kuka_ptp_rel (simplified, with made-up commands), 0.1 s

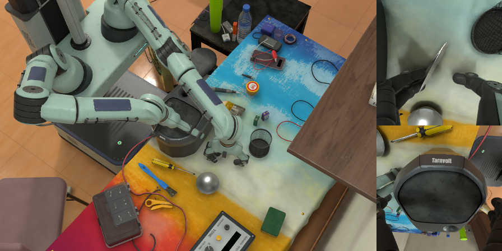R joints 32 39 52 111 -50 55 -156, 544 -89 827, 0 42 -91, -100 1 0, 152, tips 0 -118 157, 15 119 160, -15 119 160. L joints -27 93 -48 15 -120 -99 67, 760 -70 691, 0 0 -100, 95 30 0, 59, tips 0 40 165, 15 -39 166, -15 -42 167. Torso joints 367. Camera 1104 -688 2341, -30 35 -89, 82 58 -4

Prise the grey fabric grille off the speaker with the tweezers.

L: PTP_REL {A1 0.03, A2 0.03, A3 0.01, A4 -0.08, A5 0.01, A6 -0.05, A7 0.05}
L: GRIP(61.7)
